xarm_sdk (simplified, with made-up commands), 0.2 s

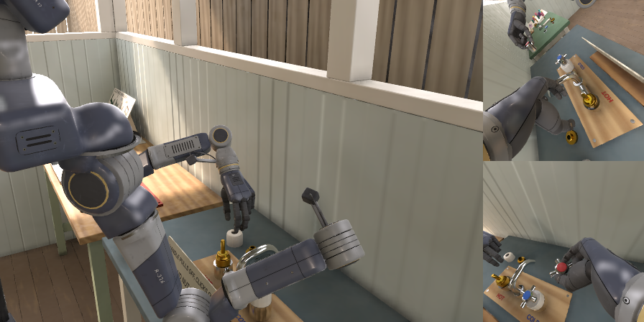R 481 -347 220, 8 71 -70, 99 -11 0, 12, tips 15 27 124, 15 64 125, 6 45 62, -10 43 55, -22 42 51. L 517 -41 159, -2 1 -100, 25 97 0, 54, tips 15 -12 124, 24 -81 125, 7 -81 125, -10 -41 66, -22 -39 60. Base. Camera -198 -841 740, 64 69 -35, 73 -68 0
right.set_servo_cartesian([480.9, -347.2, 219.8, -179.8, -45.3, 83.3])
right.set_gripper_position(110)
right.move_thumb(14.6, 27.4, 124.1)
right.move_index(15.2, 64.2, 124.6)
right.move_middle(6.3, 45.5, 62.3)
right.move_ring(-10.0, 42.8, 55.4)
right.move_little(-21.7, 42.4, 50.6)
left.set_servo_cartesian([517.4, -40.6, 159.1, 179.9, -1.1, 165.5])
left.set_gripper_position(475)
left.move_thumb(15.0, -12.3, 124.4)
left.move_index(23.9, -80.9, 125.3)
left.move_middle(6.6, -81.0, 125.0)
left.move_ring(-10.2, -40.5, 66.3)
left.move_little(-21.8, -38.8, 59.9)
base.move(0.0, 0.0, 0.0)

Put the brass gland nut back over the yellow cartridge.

right.set_servo_cartesian([480.5, -347.3, 220.2, -179.8, -45.3, 83.3])
right.set_gripper_position(2)
right.move_thumb(20.0, 65.6, 107.0)
right.move_index(23.2, 26.1, 103.7)
right.move_middle(6.3, 45.5, 62.4)
right.move_ring(-10.3, 42.3, 54.9)
right.move_little(-21.2, 42.4, 50.9)
left.set_servo_cartesian([545.1, -35.9, 153.7, 179.8, -0.6, 174.0])
left.set_gripper_position(474)
left.move_thumb(15.0, -12.0, 124.4)
left.move_index(23.9, -81.1, 125.3)
left.move_middle(6.5, -81.1, 125.0)
left.move_ring(-10.4, -40.4, 66.2)
left.move_little(-21.1, -38.9, 59.9)
base.move(0.1, 0.0, 0.0)
